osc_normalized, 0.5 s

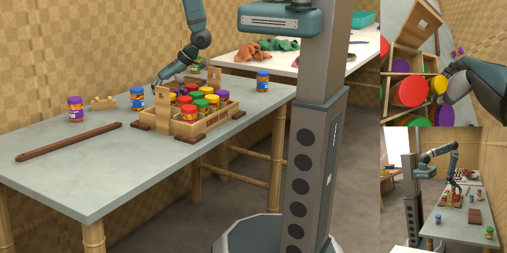R 397 194 96, 12 -13 -98, 74 68 0, 61, tips 15 9 124, 21 84 125, 4 85 125. Base. Camera -485 1410 572, 51 -78 -37, -84 -54 -1

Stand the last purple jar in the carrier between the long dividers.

[0.198, -0.029, 0.271, 0.014, 0.012, -0.098, -0.27, 0.000, 0.000, 0.000, 0.000, 0.000, 0.000, 0.000, 0.000, 0.000, 0.000, 0.000, 0.000]
